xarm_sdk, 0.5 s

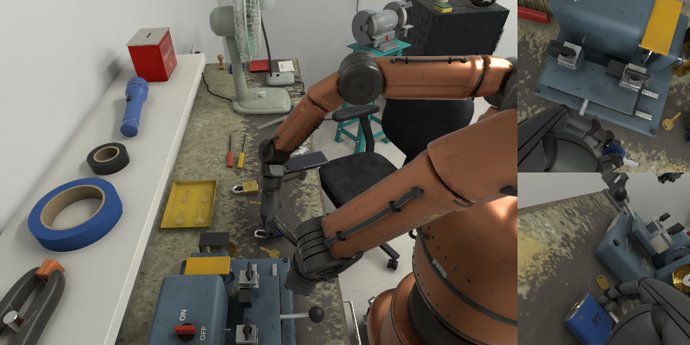R 559 -140 17, 1 6 -100, 19 98 6, 58, tips 13 5 105, 20 75 105, 5 76 105, -8 34 56. L 506 91 186, -15 -79 -59, -36 -51 78, 1, tips 13 -31 104, 20 -44 106, 6 -44 105, -8 -36 47. Camera 546 473 768, 5 -75 -66, -100 -1 -7
right.set_servo_cartesian([559.5, -140.2, 16.9, 176.5, 0.1, 168.9])
right.set_gripper_position(608)
right.move_thumb(12.7, 5.1, 105.0)
right.move_index(19.8, 74.9, 105.5)
right.move_middle(4.9, 75.6, 105.2)
right.move_ring(-8.5, 34.0, 55.6)
left.set_servo_cartesian([505.8, 91.2, 185.9, 127.0, -12.0, -19.8])
left.set_gripper_position(10)
left.move_thumb(13.2, -30.7, 103.8)
left.move_index(20.4, -44.2, 105.5)
left.move_middle(5.8, -44.2, 105.2)
left.move_ring(-8.3, -35.9, 47.1)

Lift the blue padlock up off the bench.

right.set_servo_cartesian([559.5, -140.3, 14.3, 176.5, 0.2, 168.9])
right.set_gripper_position(441)
right.move_thumb(15.6, 22.4, 104.3)
right.move_index(18.1, 65.5, 105.4)
right.move_middle(3.0, 76.7, 105.1)
right.move_ring(-8.5, 33.6, 55.4)
left.set_servo_cartesian([505.7, 91.2, 185.9, 127.0, -12.1, -19.8])
left.set_gripper_position(0)
left.move_thumb(14.8, -46.0, 97.6)
left.move_index(18.0, -36.4, 102.2)
left.move_middle(4.7, -36.2, 100.8)
left.move_ring(-8.3, -36.0, 47.1)
